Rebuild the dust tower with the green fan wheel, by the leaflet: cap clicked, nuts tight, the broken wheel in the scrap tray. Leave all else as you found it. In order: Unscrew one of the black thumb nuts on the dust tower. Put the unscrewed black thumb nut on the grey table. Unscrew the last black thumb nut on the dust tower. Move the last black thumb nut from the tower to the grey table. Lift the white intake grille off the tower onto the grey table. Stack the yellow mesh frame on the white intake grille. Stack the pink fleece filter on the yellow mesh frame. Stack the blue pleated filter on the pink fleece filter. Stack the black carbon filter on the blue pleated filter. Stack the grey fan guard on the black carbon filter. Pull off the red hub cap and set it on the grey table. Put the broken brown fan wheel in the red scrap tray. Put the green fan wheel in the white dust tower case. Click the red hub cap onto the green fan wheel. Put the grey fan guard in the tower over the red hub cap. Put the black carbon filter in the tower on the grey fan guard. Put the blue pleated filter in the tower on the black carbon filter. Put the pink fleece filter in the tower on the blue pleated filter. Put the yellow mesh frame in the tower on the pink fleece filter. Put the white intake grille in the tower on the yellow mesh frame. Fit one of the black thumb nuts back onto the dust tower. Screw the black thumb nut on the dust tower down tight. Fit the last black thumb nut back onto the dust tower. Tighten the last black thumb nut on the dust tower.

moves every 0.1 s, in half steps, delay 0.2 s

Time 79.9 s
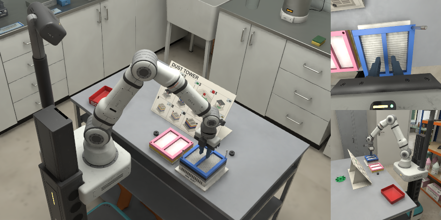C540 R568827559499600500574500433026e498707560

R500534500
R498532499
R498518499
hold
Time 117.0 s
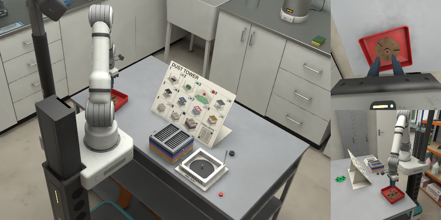C540 R446828680499600500575500434029e449694626

R508498509500510500500 B500500500
R522496526500520500500
R539490548500532500500
R554486563500542500500
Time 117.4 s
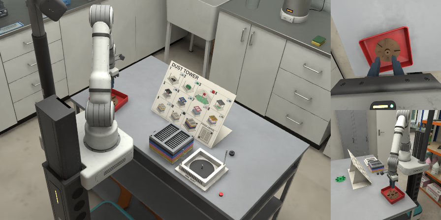C540 R448827684499600500568500427029e450694627

R567484576500546500500
R574484580500546500500
R579484580500546500500
R581484577500546500500
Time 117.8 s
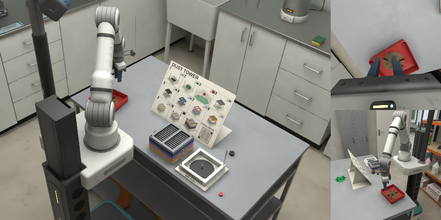C540 R463824700499600500541500409029e457699632

R583484573500546500500
R587486569501546498500
R590486564501546498500
R593486558500546500500
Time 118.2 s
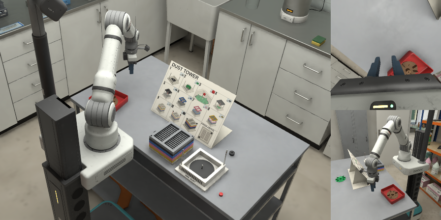C540 R481821715499600499508500400029e465708639

R599486553500546500500
R603488546501546498500
R605488535501546498500
R607490527500546500500
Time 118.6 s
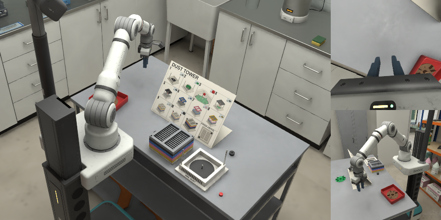C540 R499819725499600499478499402029e476718645

R609492515500546500500
R611494504501544498500
R611496492501536498500
R609498482500526500500
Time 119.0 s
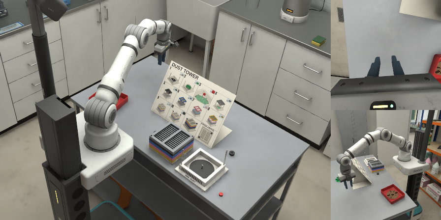C540 R525817728500600499444499417029e487729647

R608502472500514500500
R607504463
R601506452
R598508446
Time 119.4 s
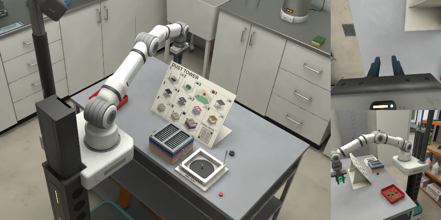C540 R545817723499600499437499423029e499738645

R594512441
R591516435
R585520429
R581522427
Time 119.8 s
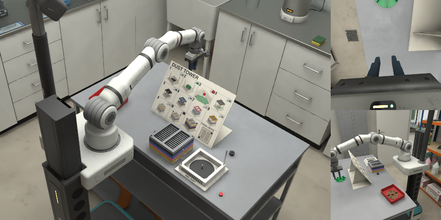C540 R567820709499600500437499422029e510740639

R576528424
R573534422
R568542422
R564552426
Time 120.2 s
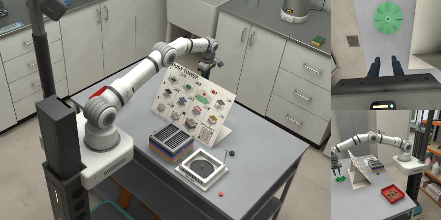C540 R581826695499600500437499422029e519741632

R550564437
R537570452
R520558473
R507540488
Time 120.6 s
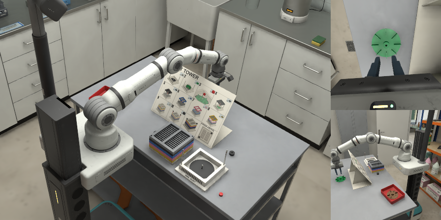C540 R592839682499600500437499422029e526747626

R502518497
hold
R500500500
hold
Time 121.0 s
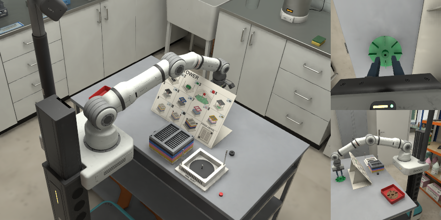C540 R594844680499600500437499422029e528750626

R500502500
R503514499
R504526498
R503534499
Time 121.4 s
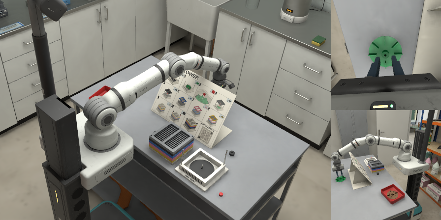C540 R594846680499600500437499422029e528751626

R503532499
R500522500
R500506500501502498500
hold
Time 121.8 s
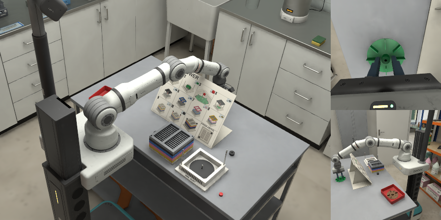C540 R594852680499600500437499422029e529755626

R498498499500500500487
hold
hold
hold
